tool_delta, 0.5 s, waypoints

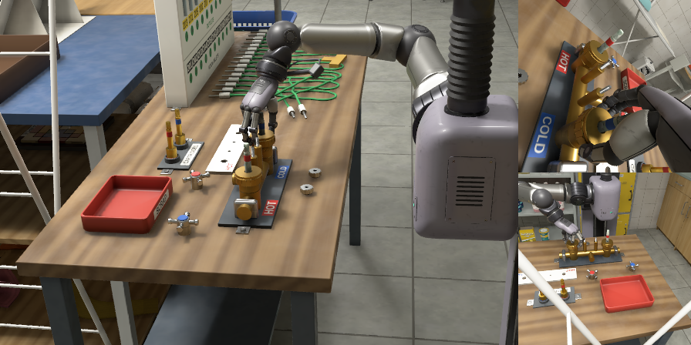R -28 606 1391, 0 100 -1, -64 -1 -77, 46, tips 12 10 105, 21 68 105, 5 70 105, -9 36 47. Base. Camera 1495, -3 44 90, 100 6 0

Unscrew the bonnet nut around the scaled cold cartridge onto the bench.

R501500436500500500485t502517497i498492499m500491499r500500500 B500500500
